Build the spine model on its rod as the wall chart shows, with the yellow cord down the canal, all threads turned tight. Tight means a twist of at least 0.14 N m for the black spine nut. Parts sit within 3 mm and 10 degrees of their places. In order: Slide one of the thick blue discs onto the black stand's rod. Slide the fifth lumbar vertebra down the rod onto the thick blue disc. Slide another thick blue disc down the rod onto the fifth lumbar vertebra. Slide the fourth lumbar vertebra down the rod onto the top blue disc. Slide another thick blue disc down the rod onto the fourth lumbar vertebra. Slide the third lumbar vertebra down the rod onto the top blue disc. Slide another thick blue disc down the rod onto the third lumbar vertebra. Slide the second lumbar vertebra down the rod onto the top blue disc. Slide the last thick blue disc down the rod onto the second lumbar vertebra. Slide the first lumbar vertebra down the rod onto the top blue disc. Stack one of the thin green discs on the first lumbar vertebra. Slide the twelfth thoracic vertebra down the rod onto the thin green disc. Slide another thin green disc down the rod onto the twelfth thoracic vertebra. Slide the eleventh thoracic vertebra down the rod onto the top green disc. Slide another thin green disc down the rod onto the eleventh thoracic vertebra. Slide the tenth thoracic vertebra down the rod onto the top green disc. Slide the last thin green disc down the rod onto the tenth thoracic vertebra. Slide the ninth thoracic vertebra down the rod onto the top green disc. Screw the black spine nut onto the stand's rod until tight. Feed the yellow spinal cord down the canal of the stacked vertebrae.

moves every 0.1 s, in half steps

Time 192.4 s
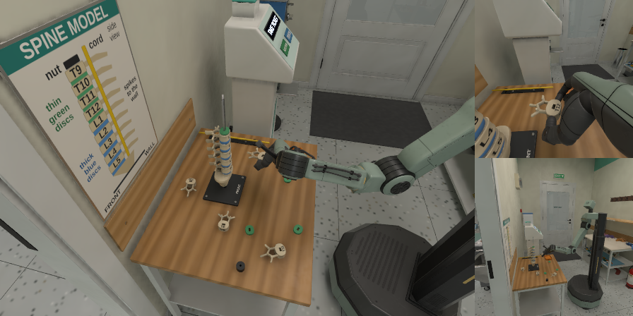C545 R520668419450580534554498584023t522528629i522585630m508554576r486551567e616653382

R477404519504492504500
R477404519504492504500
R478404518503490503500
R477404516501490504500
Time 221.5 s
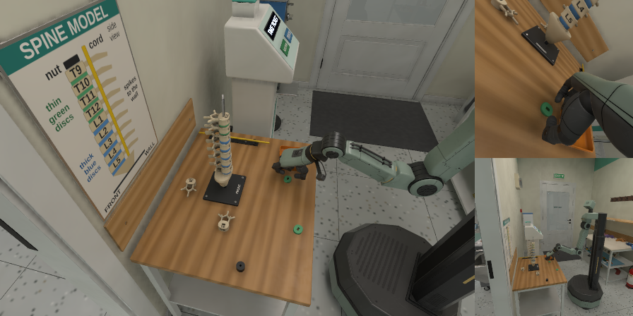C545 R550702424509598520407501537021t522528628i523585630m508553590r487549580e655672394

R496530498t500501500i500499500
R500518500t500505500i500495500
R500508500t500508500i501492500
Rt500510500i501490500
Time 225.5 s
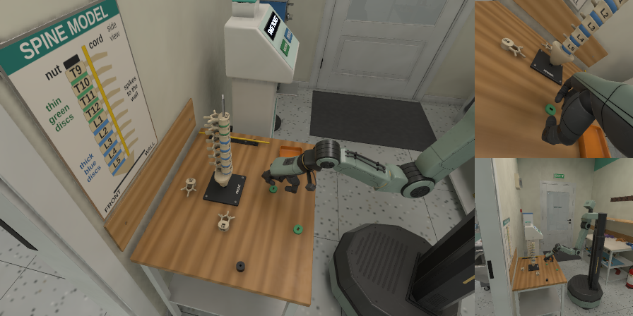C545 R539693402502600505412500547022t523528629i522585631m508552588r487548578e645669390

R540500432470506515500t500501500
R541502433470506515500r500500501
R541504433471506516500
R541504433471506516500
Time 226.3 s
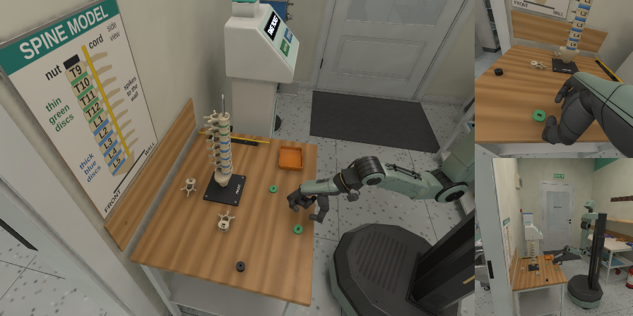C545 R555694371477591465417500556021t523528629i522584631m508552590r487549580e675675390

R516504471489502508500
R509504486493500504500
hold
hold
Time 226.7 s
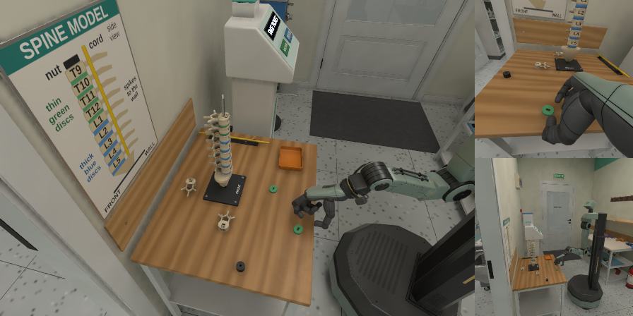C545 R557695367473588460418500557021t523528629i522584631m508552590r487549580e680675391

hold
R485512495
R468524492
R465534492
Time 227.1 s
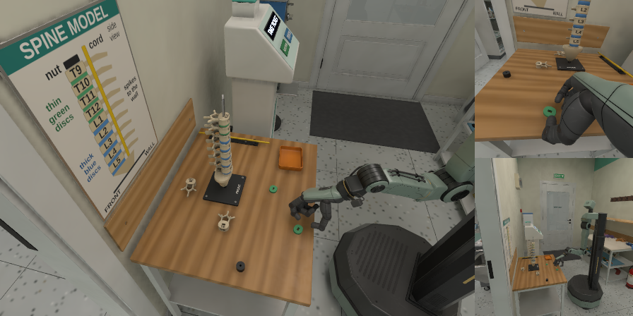C545 R553697366473588460417500556021t523528629i522584631m508552590r487549580e677675390

R472542494
R486540497501502501500
R497530500t499501500i500498500
R501518501t500505500i501495500
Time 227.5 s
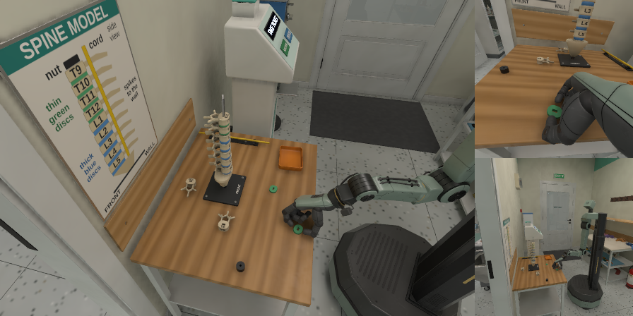C545 R550706365473588461418500557021t523529629i522584631m508552590r487549580e675675390

R501508501t500508500i501491500
Rt500510500i501495500
R500502500t500506500i500499500
Rt499498499i500498499m500500499r500500499
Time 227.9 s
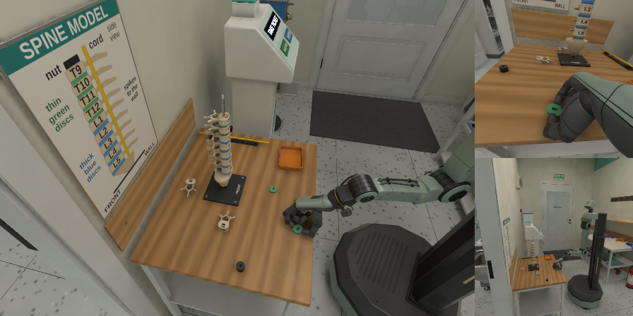C545 R550706365472588461418500557013t523535630i523580631m508552590r487549580e675675390

Rt500497498i501496498m500500496r500500496
Rt500499499i501494498
Ri501496499m500500496r500500496
Rt500503500m500500496r500500497
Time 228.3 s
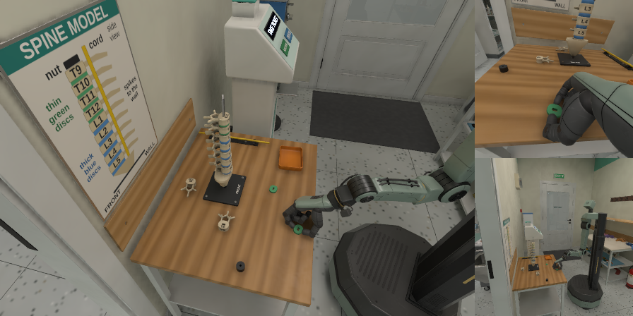C545 R550707365472588461418500557014t523532629i524577630m508553586r487549576e675675390

Rm500500496r500500497
R500500500t499501499i500498499m500500497r500501498
R500490500
R500476500
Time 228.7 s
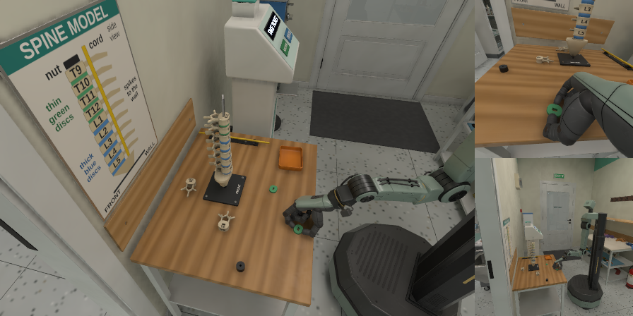C545 R550706365473588461418500557013t523533628i524578630m508553581r487549573e675675390

R500456500
R497436500
R487418504500498500500
R476404509499496499500
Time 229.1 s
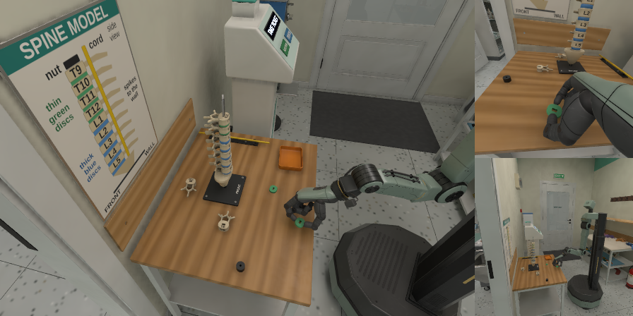C545 R549692366472588460418499557013t522533628i523578630m508553581r487550573e671675389

R467400515499494499500
R460402519500492500500
R457404522500492500500t500501500m500500501
R454406522500492500500
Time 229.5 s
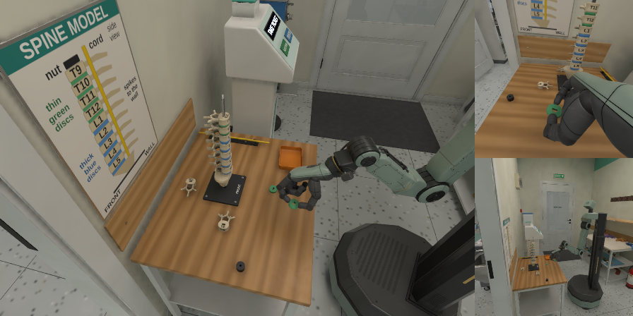C545 R540670370474587459415500552013t522533628i523578630m508553581r487550573e653672388

R453406523500490500500
R453408523500490500500
R453408526500492500500
R453408526500492500500
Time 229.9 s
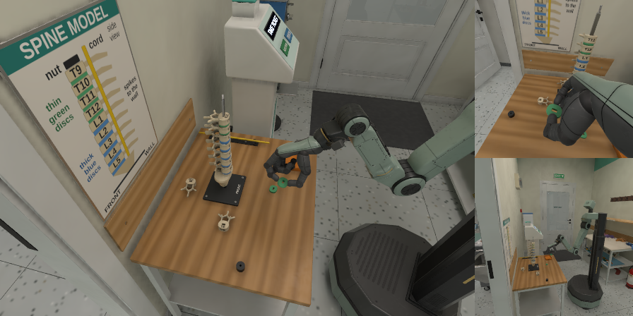C545 R530650375477587457411500546013t522533629i523578630m508553582r487550573e632663390

R451408527500492500500
R450408529500492500500
R451408530500490500500
R453410532500490500500
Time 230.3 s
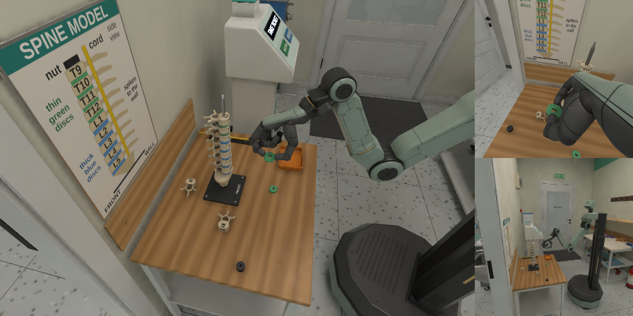C545 R519629381481587455408500540013t522533629i523578630m508553582r487550573e611649395

R453412534500492500500
R450414537500492500500
R448416541500490500500
R447420546500490500500
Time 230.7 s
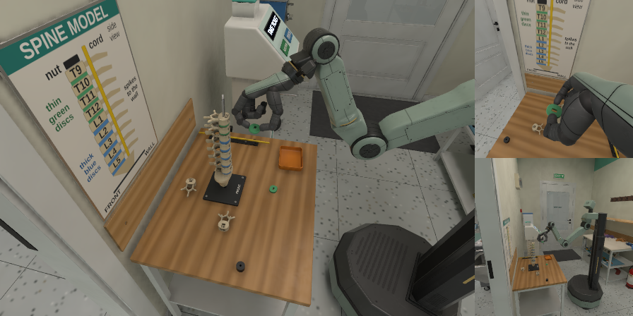C545 R508610389485588454405501533013t522533629i523578630m508553582r487550573e596631403

R444428554501492499500
R441440562501492499500
R439462567501492499500t501502499i500497500
R442482567501492499500m500500499
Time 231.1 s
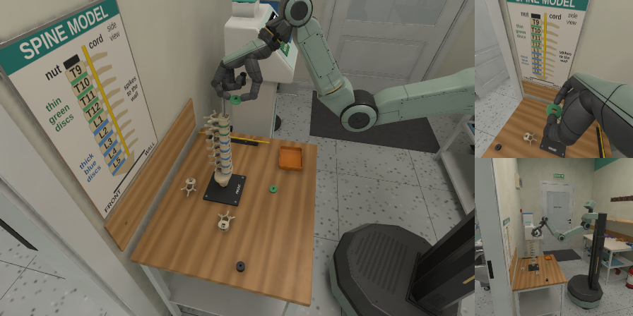C545 R495597402491588454403504525013t522533629i523578630m508553582r487550573e586611412

R454494556500496500500t501503498
R469500540500498500500i500496499m500500498r500500499
R485502519
Ri501496498
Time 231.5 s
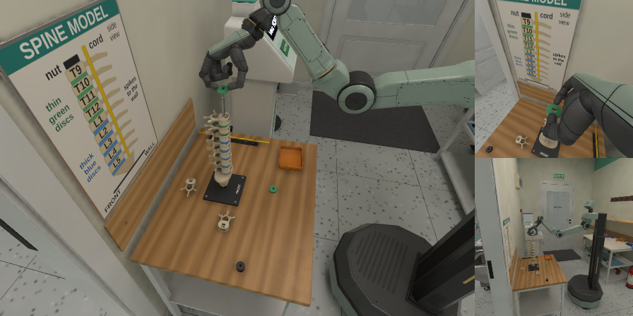C545 R488596411494588453402505522013t523533629i523578631m508553581r487550572e585602418

Rt500502499
Rt499501499m500500501
Ri500497499r500500501
R499504501500496503500
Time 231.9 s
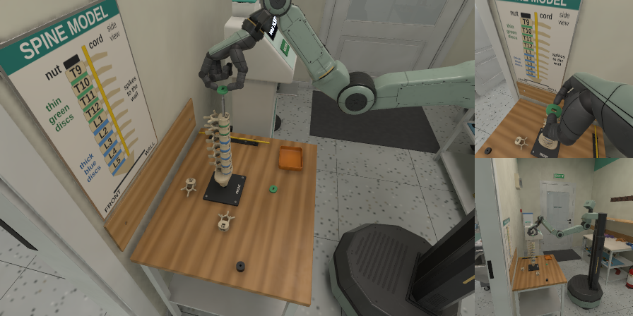C545 R488596411493588454403504522013t523533629i523578631m508553581r487550572e585602418

R497506500500492503500m500500501
R499510501501494501500
R499512501500496500500
R500512500
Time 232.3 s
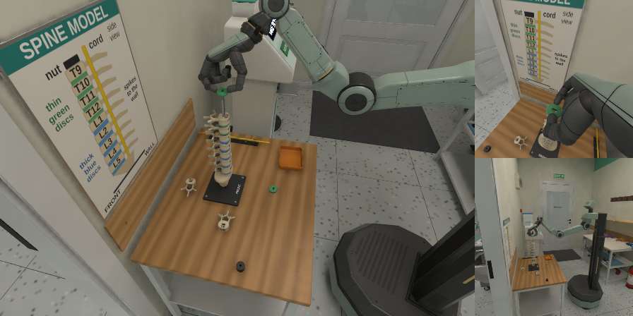C545 R488598412495588454402503518013t523533629i523578631m508553582r487550573e585603418

R500510500
R500508500
hold
hold
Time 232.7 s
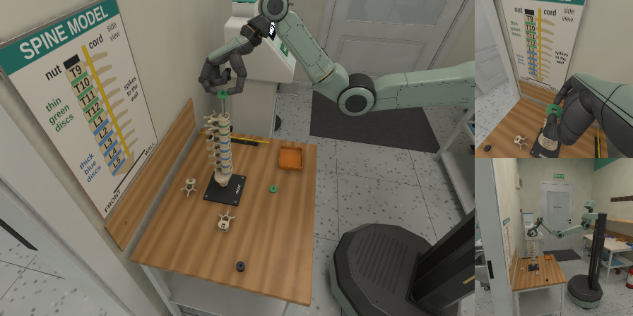C545 R488600412495588453402503518013t523533629i523578631m508553582r487550573e585604418

hold
R500512500
R500522500
R500528500
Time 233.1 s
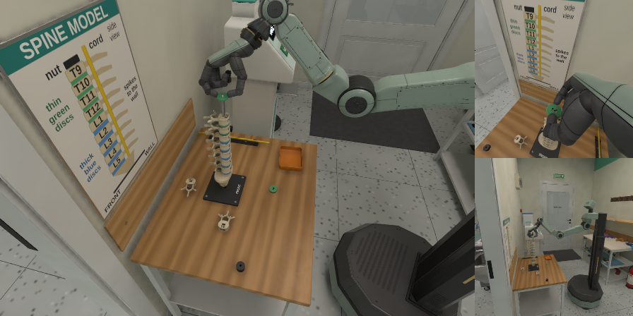C545 R488602411495588454402503518013t523533629i523578631m508553582r487550573e586606418

R500530500
R500544500
R499556501
R499550501
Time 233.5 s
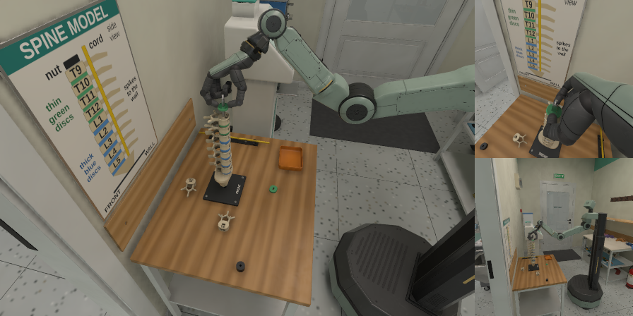C545 R488612411495588454402504518013t523533629i523578631m508553582r487550573e588612417

R500536500
R500522500t500501500i500499500
R500510500t500499500i500501500
hold
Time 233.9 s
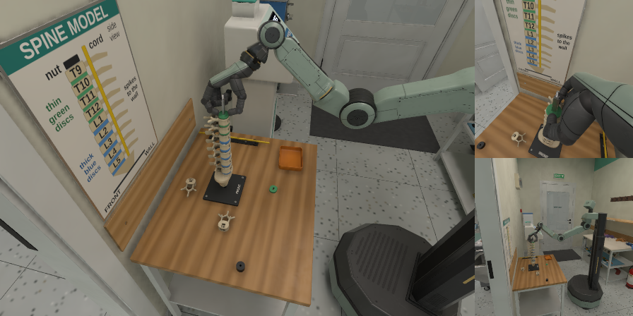C545 R488617412495588453402503518013t523533629i523578631m508553582r487550573e590615417

Ri500502500
Rt500498500
Rt500497500i500503500
hold
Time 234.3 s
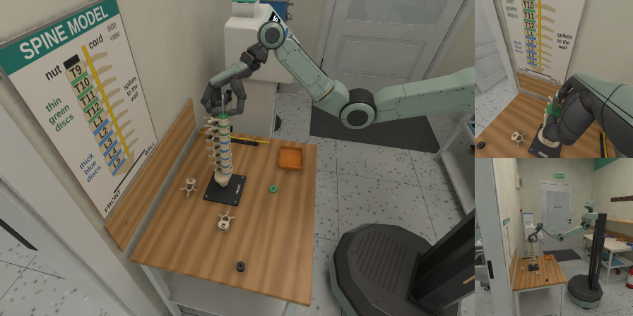C545 R488617412495588454402503518017t523531629i523580631m508553582r487550573e590616417

Rt500499500m500500503r500499503
R500498503t499501500m500500505r500499505
R502490520m500500506r500499505
R509482538i499500499r500500504
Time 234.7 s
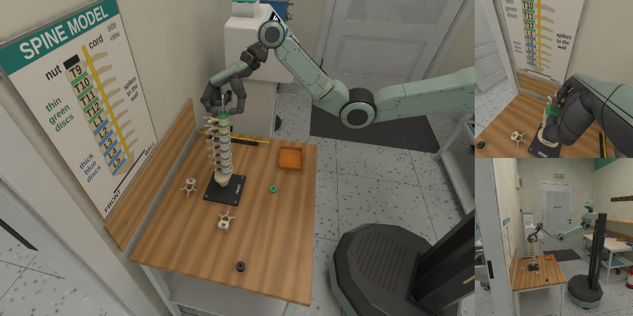C545 R488617413495588454402503518018t522530629i523582631m508552586r487548577e590615418

R526480553499498501500i500500499m500500503
R544486557499494501500
R564510541497490503500r500500501
R576538516494488503500
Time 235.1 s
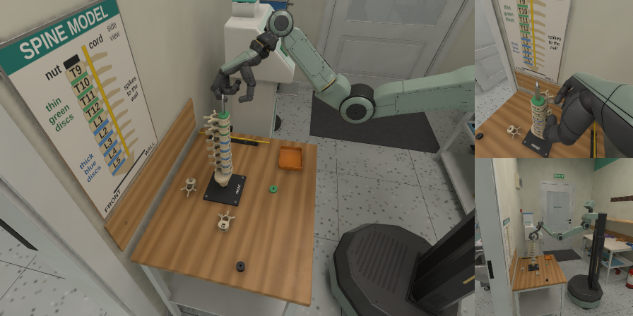C545 R497615424495588452401502514017t522530629i523582630m508552589r487549579e594618425

R572560494496486501500
R564570480496484501500
R560578470494484500500
R554578467494484500500
